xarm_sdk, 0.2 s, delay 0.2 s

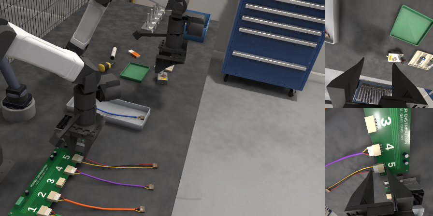R 259 -158 35, 1 -1 -100, -100 7 -1, 36. L 397 293 109, 1 0 -100, -3 100 0, 75. Camera 519 -833 747, -6 80 -59, 98 16 13
right.set_servo_cartesian([259.0, -158.1, 35.3, -179.5, -0.8, -93.9])
right.set_gripper_position(406)
left.set_servo_cartesian([397.5, 292.8, 108.9, 179.7, 0.7, -178.2])
left.set_gripper_position(850)

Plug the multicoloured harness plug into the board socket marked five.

right.set_servo_cartesian([260.2, -158.0, 72.7, -180.0, -1.3, -93.2])
left.set_servo_cartesian([397.5, 292.6, 108.9, 179.7, 0.7, -178.2])
